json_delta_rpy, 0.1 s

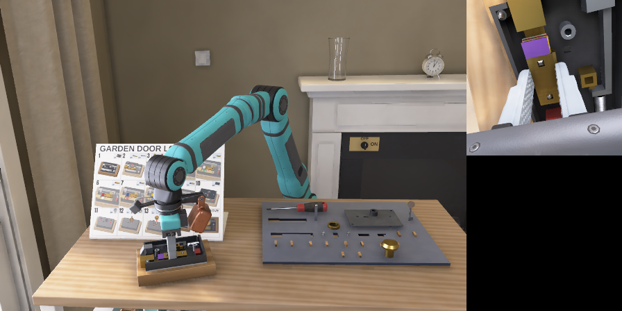R 807 -388 67, 0 0 -100, -95 -30 0, 25. Camera 1789 -126 681, -94 -9 -33, -8 100 -3

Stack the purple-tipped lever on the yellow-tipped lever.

{"arm": {"position": {"x": -0.6, "y": -0.5, "z": 0.5}, "grip": 0.36}}
